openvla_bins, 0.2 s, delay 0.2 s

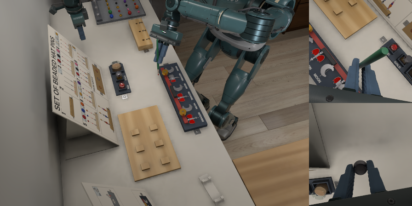R -319 -299 1183, 2 63 78, -37 -72 59, 24. L 15 -166 1028, -30 89 34, -83 -42 37, 7. Base. Camera 843, -3 -63 -78

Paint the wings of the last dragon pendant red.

128 128 128 128 128 128 40 93 131 126 129 158 165 1 128 128 128
